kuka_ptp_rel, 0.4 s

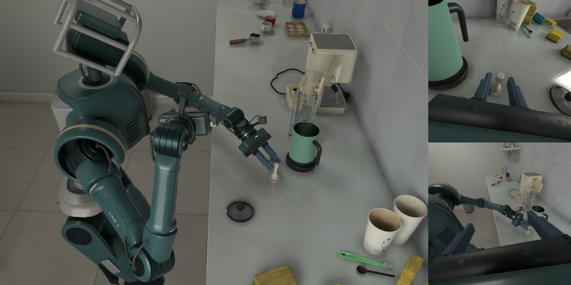R joints 54 47 8 123 -59 89 -13, 323 -181 414, 19 93 -31, 97 -15 17, 110. L joints 45 32 -55 102 -143 45 20, 571 33 65, 66 -56 -51, -65 -76 0, 33. Torso joints 427. Base. Camera 375 -1028 986, -1 79 -62, 100 1 1

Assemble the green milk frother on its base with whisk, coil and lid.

R: PTP_REL {A1 0.27, A2 0.01, A3 -0.20, A4 -0.16, A5 -0.01, A6 0.01, A7 0.05}
L: PTP_REL {A1 2.05, A2 2.38, A3 2.07, A4 6.54, A5 -2.34, A6 21.58, A7 13.95}
L: GRIP(64.3)
SET_torso({t1 -0.9})
